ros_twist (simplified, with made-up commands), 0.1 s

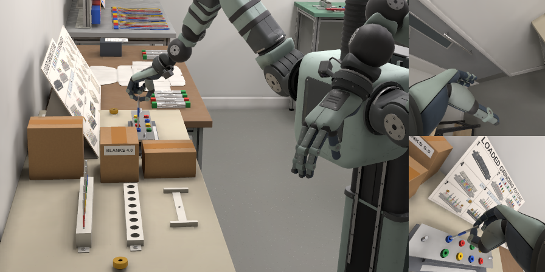R 310 -610 142, 10 -9 -99, 71 -69 13, 0, tips 15 31 91, 15 46 92, 5 36 59, -8 34 52. L 470 381 330, 0 0 -100, -97 -23 0, 81, tips 13 10 103, 18 -89 104, 3 -89 105, -11 -90 102. Base. Camera 1155 1148 718, -49 -80 -33, -86 51 4

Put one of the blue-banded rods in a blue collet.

right_twist: {linear: {x: 0.002, y: -0.004, z: -0.022}, angular: {x: 0.00, y: 0.00, z: 0.00}}
right_gripper: {position: 0.000}
right_thumb: {thumb_x: 0.000, thumb_y: 0.000, thumb_z: 0.000}
right_index: {index_x: 0.000, index_y: 0.000, index_z: 0.000}
right_middle: {middle_x: 0.000, middle_y: 0.000, middle_z: 0.000}
right_ring: {ring_x: 0.000, ring_y: 0.000, ring_z: 0.000}
left_twist: {linear: {x: 0.000, y: 0.000, z: 0.000}, angular: {x: 0.00, y: 0.00, z: 0.00}}
left_gripper: {position: 0.081}
left_thumb: {thumb_x: 0.000, thumb_y: 0.000, thumb_z: 0.000}
left_index: {index_x: 0.000, index_y: 0.000, index_z: 0.000}
left_middle: {middle_x: 0.000, middle_y: 0.000, middle_z: 0.000}
left_ring: {ring_x: 0.000, ring_y: 0.000, ring_z: 0.000}
cmd_vel: {linear: {x: 0.000, y: 0.000}, angular: {z: 0.00}}
